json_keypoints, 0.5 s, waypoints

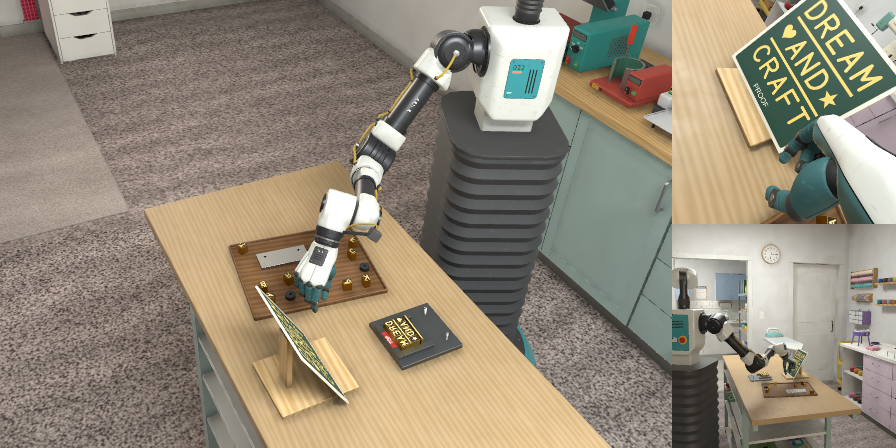R 520 -516 72, 0 0 -100, 88 -47 0, 17, tips 15 24 124, 15 69 125, 6 43 75, -10 40 66, -21 39 59. Base. Camera 1691 -570 1204, -79 6 -61, 4 100 4
{"arm": {"points": [520.4, -516.0, 192.1, 504.2, -507.1, 72.1, 536.7, -524.5, 72.1], "thumb": [15.4, 24.3, 124.1], "index": [15.5, 69.0, 125.2], "middle": [6.4, 43.4, 74.7], "ring": [-9.8, 40.3, 66.0], "little": [-21.3, 39.3, 59.5]}, "base": [0.0, 0.0, 0.000]}

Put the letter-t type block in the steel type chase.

{"arm": {"points": [518.5, -516.4, 193.0, 502.4, -507.3, 73.0, 535.1, -524.8, 73.0], "thumb": [15.5, 24.1, 124.2], "index": [15.4, 69.3, 125.2], "middle": [6.4, 43.3, 74.7], "ring": [-9.7, 40.4, 65.4], "little": [-21.1, 39.3, 59.6]}, "base": [-62.2, -31.4, -0.251]}
